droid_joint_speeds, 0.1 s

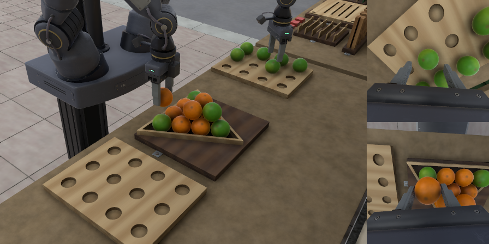R joints -22 29 -2 119 -27 43 33, 372 -109 139, 0 -1 -100, -15 99 -1, 56. L joints 21 35 -13 87 -13 48 27, 459 459 96, 0 0 -100, -77 64 0, 70. Torso joints 542. Base. Camera 952 -806 701, -48 66 -58, 79 61 3

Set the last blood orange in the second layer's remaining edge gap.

[-0.40, 0.41, 0.11, -0.37, 0.08, 0.10, 0.42, 0.52, 0.00, 0.00, 0.00, 0.00, 0.00, 0.00, 0.00, 0.37, 0.000, 0.000, 0.000, 0.00]
